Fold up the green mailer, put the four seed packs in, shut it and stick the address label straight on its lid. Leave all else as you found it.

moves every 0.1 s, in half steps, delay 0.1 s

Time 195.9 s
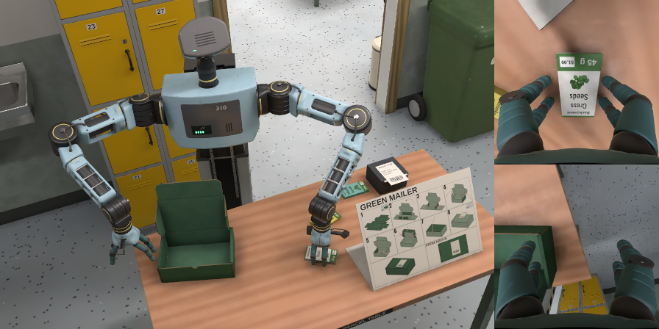C541 R382823514500600500400500496112t519434631i519565631m481566631r481434631e337742570 L539853528500600500473500404071t518543631i519456631m481456631r481543631e573752579

Lt500495500i500505500m500504500r500495500
Lt500495500i500505500m500505500r500495500
Lt500495500i500505500r500495500
Lt500495500i500505500m500505500r500495500
Lt500499500i500500499m500505500r500495500
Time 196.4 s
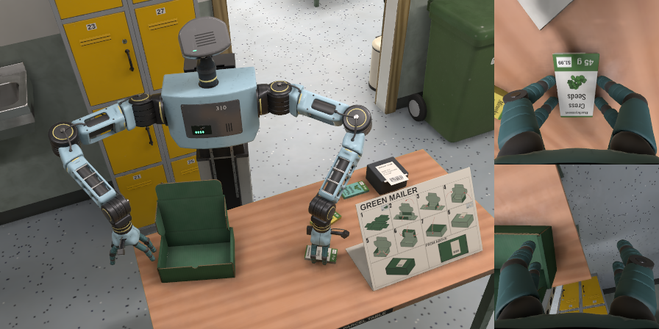C541 R382823514500600500400500496112t519434631i519565631m481566631r481434631e337742570 L538853528500600500473500404056t518535631i519463631m481463631r481536631e573752579

Lm500501500r500500499
Lt500497499i500506499m500505499r500495499
Lt500493499i500512499m500510499r500490499
Li500512499m500511498r500489499
L501498502t500493499
hold
Lm500509499
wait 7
L496464501
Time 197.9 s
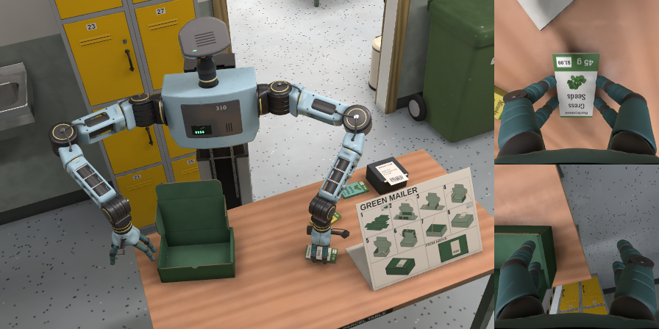C541 R382823514500600500400500496112t519434631i519565631m481566631r481434631e337742570 L539853528500600500473500404053t518534631i519465631m481465631r481534631e573752579

L487430499500502500500
L459412492498514501500
L428420486500526500500
L397436480500536500500e470480444
L381448474500542500500
